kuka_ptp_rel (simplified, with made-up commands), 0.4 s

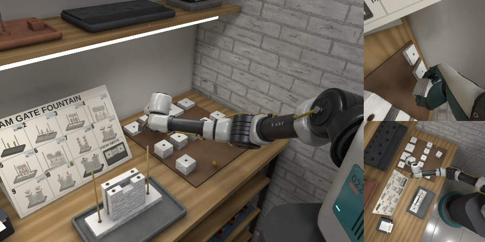R joints 17 46 59 -3 -65 28, 360 -740 887, -42 -37 -83, 66 -75 0, 49, tips 16 16 124, 21 79 125, 4 80 125, -13 79 121, -28 76 109. Torso joints 390. Base. Camera 379 262 1575, -9 -82 -56, -100 7 6

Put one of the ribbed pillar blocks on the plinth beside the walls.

PTP_REL {A1 1.84, A2 -1.90, A3 11.13, A4 0.86, A5 -13.47, A6 -0.96}
GRIP(33.9)
